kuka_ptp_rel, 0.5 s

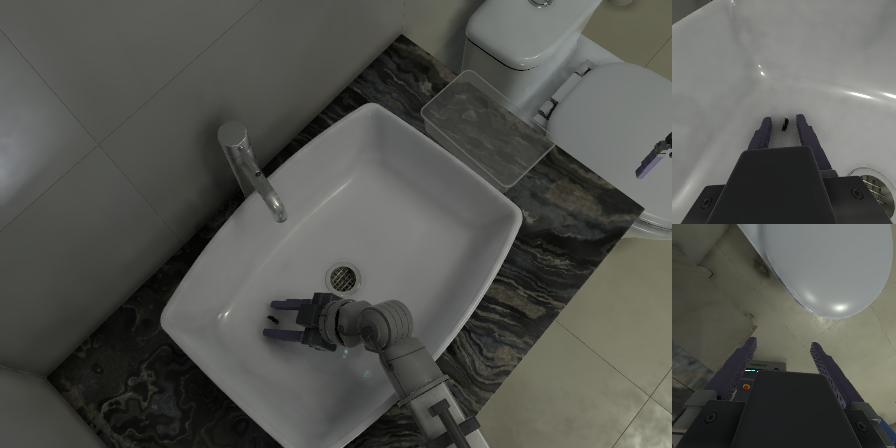R joints 0 148 194 0 -90 0, 793 -170 742, 0 0 -100, 0 -100 0, 80. L joints 26 43 39 -41 -59 59, 531 557 825, 21 73 -65, 96 -28 0, 36. Torso joints 491. Camera 310 420 1862, 35 3 -94, -4 -100 -4

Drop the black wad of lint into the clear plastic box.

R: PTP_REL {A1 -0.05, A2 0.3, A3 0.3, A4 -0.04, A5 -0.04, A6 0.05}
L: PTP_REL {A1 0.74, A2 2.2, A3 2.2, A4 2.93, A5 -0.69, A6 -2.09}
L: GRIP(0.0)
